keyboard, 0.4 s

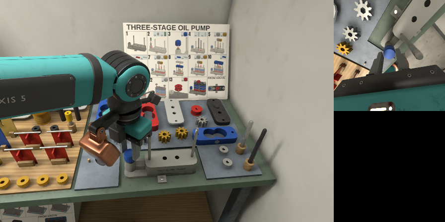R -74 439 372, 0 100 0, 84 0 -54, 32. Camera 512, 3 63 78, 100 -5 0

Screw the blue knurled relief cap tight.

> q42 z13
